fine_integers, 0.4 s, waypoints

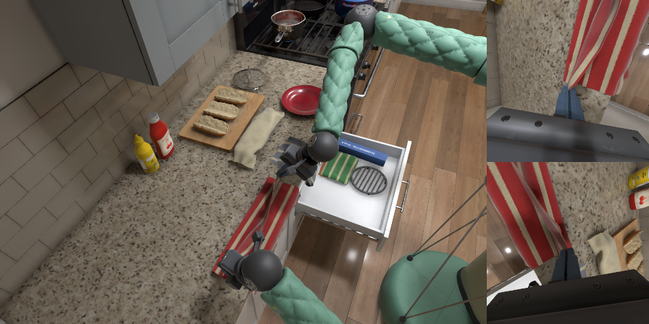R 793 -139 517, 56 -17 -81, 71 -40 58, 2. L 942 199 517, 50 -29 -81, -74 35 -58, 2. Base. Camera 805 517 1366, 11 -64 -76, -99 -7 -8
79302,-13925,51742,22327,13680,5673,187,94208,19883,51708,-14481,23323,-7733,186,0,0,0

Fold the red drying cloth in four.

82974,-15673,53369,23443,14523,4796,0,97755,18193,53345,-15159,24314,-6203,24,-2,-6,-3
